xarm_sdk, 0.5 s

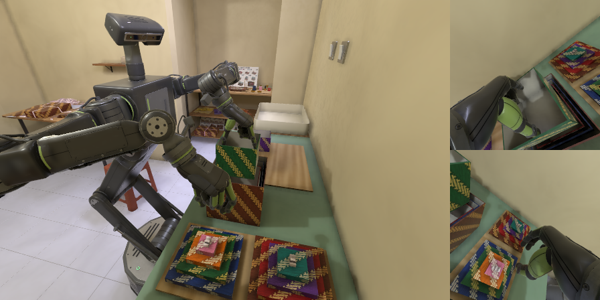R 454 -383 237, -1 0 -100, 100 0 -1, 38, tips 15 20 124, 24 74 126, 6 73 125, -10 40 66, -22 39 60. L 466 -113 270, 0 0 -100, -100 0 0, 67, tips 15 9 123, 15 -102 125, 6 -44 75, -10 -40 66, -21 -38 55. Base. Camera 574 -729 581, -22 85 -47, 97 25 0
right.set_servo_cartesian([454.0, -383.1, 237.4, -179.6, -0.2, 90.0])
right.set_gripper_position(336)
right.move_thumb(14.9, 20.3, 124.3)
right.move_index(23.6, 73.5, 125.7)
right.move_middle(6.0, 73.1, 125.3)
right.move_ring(-9.7, 40.1, 66.2)
right.move_little(-21.5, 39.0, 59.7)
left.set_servo_cartesian([465.6, -112.8, 270.3, 180.0, -0.2, -89.8])
left.set_gripper_position(594)
left.move_thumb(15.3, 9.2, 123.5)
left.move_index(15.4, -102.0, 125.0)
left.move_middle(6.5, -43.9, 74.6)
left.move_ring(-9.8, -39.8, 66.4)
left.move_little(-21.2, -37.9, 54.7)
base.move(0.0, 0.0, 0.0)

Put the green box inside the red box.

right.set_servo_cartesian([453.6, -382.8, 237.6, -179.6, -0.2, 90.1])
right.set_gripper_position(334)
right.move_thumb(15.1, 20.7, 124.3)
right.move_index(23.7, 73.7, 125.5)
right.move_middle(6.0, 73.3, 125.3)
right.move_ring(-9.7, 40.9, 66.2)
right.move_little(-20.5, 39.1, 59.7)
left.set_servo_cartesian([465.4, -113.2, 250.5, 180.1, -0.3, -89.9])
left.set_gripper_position(665)
left.move_thumb(15.8, 14.7, 122.0)
left.move_index(14.5, -107.2, 122.9)
left.move_middle(6.5, -43.9, 74.5)
left.move_ring(-10.0, -39.8, 67.3)
left.move_little(-21.0, -38.0, 54.5)
base.move(0.1, 0.0, 0.0)
